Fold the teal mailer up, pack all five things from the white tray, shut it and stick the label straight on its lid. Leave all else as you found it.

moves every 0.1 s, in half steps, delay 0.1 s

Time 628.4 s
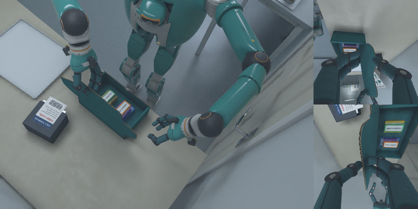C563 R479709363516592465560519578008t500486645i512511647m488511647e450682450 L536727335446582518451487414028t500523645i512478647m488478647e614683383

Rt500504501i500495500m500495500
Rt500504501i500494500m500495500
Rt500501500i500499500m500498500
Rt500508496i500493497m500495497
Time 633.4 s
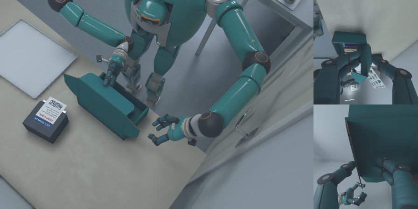C563 R489734381471493405496600494034t500471646i512522647m488522646e437714462 L536727335445582518451487414028t500523645i512478647m488478647e614683383

R440488560544492454500e415436582
R433486555549492450500t500506499
R429484543552490450500
R431482528550490453500t500503499
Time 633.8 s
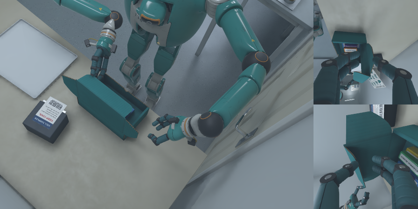C563 R476733393481534408529592528027t500478645i512522647m488522646e419697483 L536727335445582518451487414028t500523645i512478647m488478647e614683382

R438482514545492457500t500499500e469402589
R441484501540494461500e485416566
R444486496536494464500e494438548 L487504490
R447490495534494464500e498462529 L470506477
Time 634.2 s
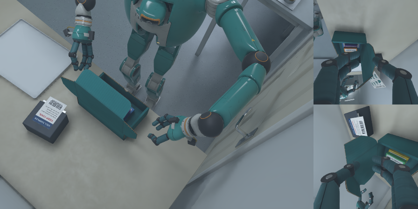C563 R463730396501564424551565556027t500478645i512522647m488522646e415680498 L535727335445582518452487414028t500523645i512478647m488478647e613684382

R448488494531494468500e499488513 L457504471
R444492492534494467500e498516496 L455508477
R441492490539494463500e500540474 L457508490
R448496482536492464500e508542453 L460512501
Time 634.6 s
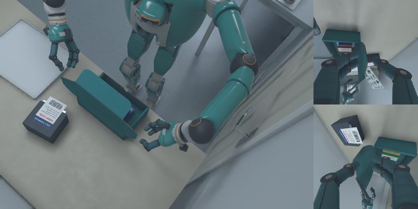C563 R451728394523578442562534571027t500478645i512522647m488522646e414682498 L526728330446582518451487414028t500523645i512478647m488478647e600685380

R469502462523494474500 L464512513
R492508451509498489500 L468510522
R520516456504500498500 L470514526
R537516466 L475510522
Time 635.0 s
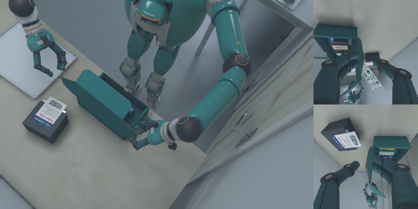C563 R446729386538581456563513577027t500478645i512522647m488522646e418687486 L518731333446582518451487414028t500523645i512478647m488478647e598686380

R543514472 L487506513
R536512480
R518506490
hold
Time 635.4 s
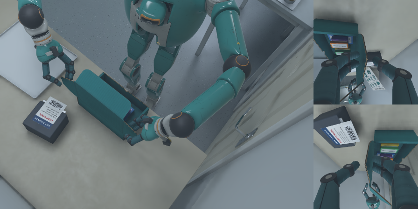C563 R454731381537582456563513577027t500478645i512522647m488522646e420688481 L516732335446582518451487414028t500523645i512478647m488478647e598687380

hold
R500502500
hold
hold
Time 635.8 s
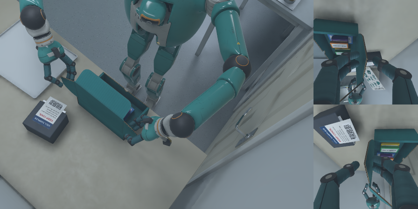C563 R454731381537581455563513577027t500478645i512522647m488522646e420688481 L516732335446582518451487414028t500523645i512478647m488478647e598687380

R500502500
hold
hold
hold
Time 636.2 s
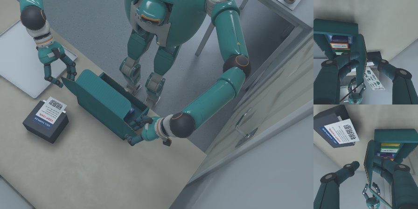C563 R454732381537581455563513577027t500478645i512522647m488522646e420688481 L516732335446582518451487414028t500523645i512478647m488478647e598687380

Rt500504500i500494499m500495500 Lt500496501i500505500m500505500
hold
Rt500504500i500494500 Lt500496500i500505500m500505500
Rt500504500i500495500m500495500 Lt500495500i500505500m500505500
Rt500504500i500496500m500495500 Lt500494500i500505500m500505500
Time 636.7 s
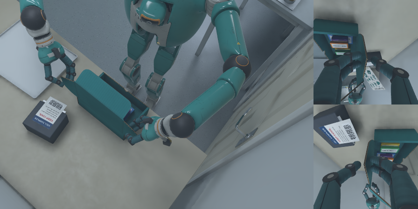C563 R454732381537581455563513577018t500482645i512516647m488517646e420688481 L516732335446582518451487414018t500519646i512484647m488484647e598687380

Rt500504500i500495500 Li500505500m500505500
Rt500504500i500495500m500495500 Lt500495500i500505500m500505500
Rt500504500i500495500m500495500 Lt500494500i500505500m500506500
Rt500504500i500495500m500495500 Li500505500m500506500
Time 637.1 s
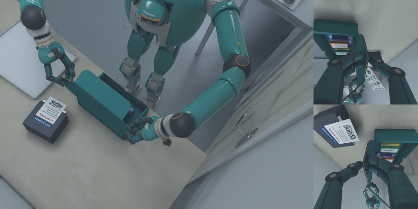C563 R455732381537581455563513577008t500487645i512511647m488512647e420688481 L516732335446582518451487414006t500512646i512489647m488489647e598687380

Rt500504500i500495500m500495500 Lt500495500i500505500m500506500
Rt500504500i500495500m500495500 Lt500499500i500506500m500501500
Rt500500501i500499499m500499499 Lt500492496i500505497m500506497
Rt500507497i500494497m500494497 Lt500483491i500511494m500512493
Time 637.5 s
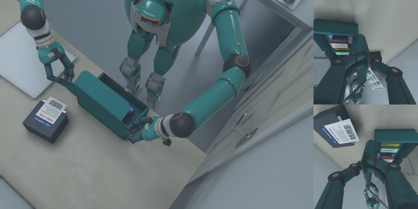C563 R454732381537581455563513577002t500489646i512508647m488509647e420688481 L516732335446582518451487414001t500510646i512493647m488492647e598687380

Rt500515492i500488494m500488494 Lt500476486i500516491m500518491
Rt500523486i500483491m500483491
R500500500t500521488m500484492 Li500517492
Ri500483492m500484492
